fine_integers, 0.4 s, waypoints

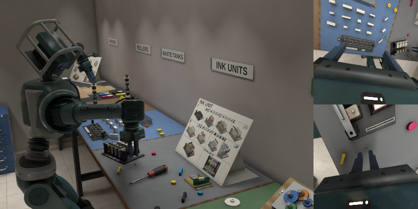R 355 -176 57, 0 -5 -100, 98 22 -1, 19. L 316 387 319, 32 -16 -93, -2 -99 16, 110. Base. Camera -112 -1585 703, 38 89 -27, 92 -40 -4
35498,-17628,5690,19476,24252,-588,1876,31602,38706,31867,29392,28,4941,11000,0,0,0

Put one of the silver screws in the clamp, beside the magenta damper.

35628,-17356,1443,19381,24305,-552,1876,31630,38714,31881,29393,28,4946,11000,9,2,0
